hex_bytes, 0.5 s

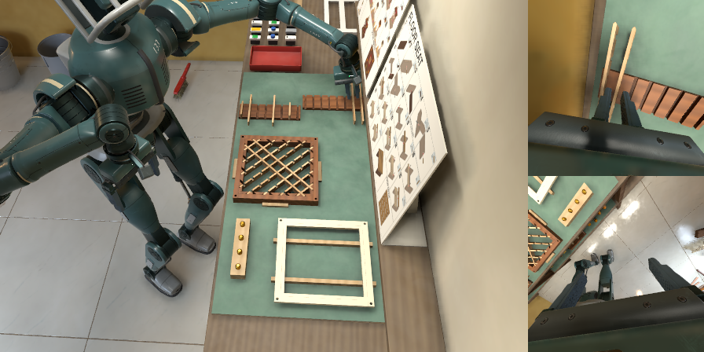R -307 869 649, 0 100 0, -55 0 -84, 110. L 287 1145 1250, 20 98 -1, -98 20 5, 18. Base. Camera 2057, -2 79 62, 100 2 0

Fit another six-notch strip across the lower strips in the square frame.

8008008008008008000007EA7F78317FC80B81DD5F800800800
